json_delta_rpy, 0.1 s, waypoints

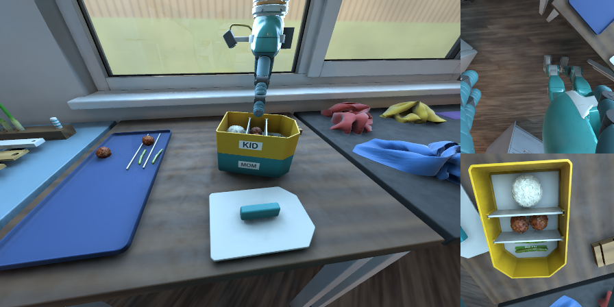R 370 -368 158, 0 0 -100, 55 -84 0, 126, tips 0 -104 126, 12 103 129, -12 103 128. L 298 239 424, 0 0 -100, 0 -100 0, 126, tips 0 75 145, 12 -74 147, -12 -74 147. Base. Head -46 36. Camera 169 -63 267, 57 -58 -58, -72 -70 0

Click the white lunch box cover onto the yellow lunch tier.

{"right": {"thumb": {"thumb_x": 0.0, "thumb_y": 1.2, "thumb_z": -0.2}, "index": {"index_x": 0.0, "index_y": 0.4, "index_z": -0.2}, "middle": {"middle_x": 0.0, "middle_y": 0.4, "middle_z": -0.8}}, "left": {"rotation": {"roll": -0.2, "pitch": 0.1, "yaw": 0.0}}, "base": {"forward": -5.7, "left": 5.5, "turn_left": -1.5}, "head": {"pan": 0.4, "tilt": 0.0}}
